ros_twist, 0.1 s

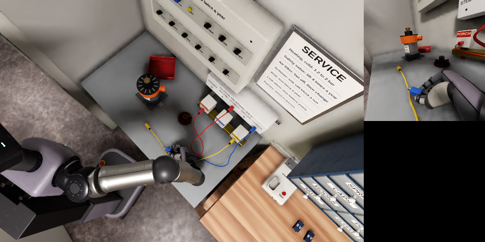R 355 -309 11, -23 78 -58, 96 28 1, 3, tips 13 28 105, 13 50 106, 6 37 62, -8 34 55. Base. Camera 232 -443 1154, 23 14 -96, 53 -85 1

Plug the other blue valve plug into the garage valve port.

twist: {linear: {x: 0.006, y: -0.010, z: 0.101}, angular: {x: 0.00, y: 0.00, z: 0.00}}
gripper: {position: 0.000}
thumb: {thumb_x: 0.000, thumb_y: 0.000, thumb_z: 0.000}
index: {index_x: 0.000, index_y: 0.000, index_z: 0.000}
middle: {middle_x: 0.000, middle_y: 0.000, middle_z: 0.000}
ring: {ring_x: 0.000, ring_y: 0.000, ring_z: 0.000}
cmd_vel: {linear: {x: 0.000, y: 0.000}, angular: {z: 0.00}}
